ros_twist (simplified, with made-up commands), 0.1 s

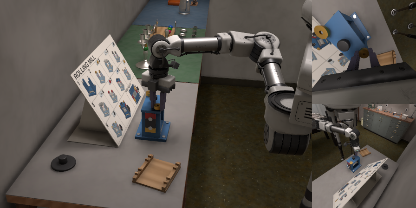R 685 -120 149, 0 0 -100, -99 11 0, 27. Base. Camera 227 910 788, 36 -79 -49, -91 -42 1

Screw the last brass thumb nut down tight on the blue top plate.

twist: {linear: {x: 0.001, y: -0.001, z: 0.000}, angular: {x: 0.05, y: 0.05, z: -1.86}}
gripper: {position: 0.042}
cmd_vel: {linear: {x: 0.000, y: 0.000}, angular: {z: 0.00}}
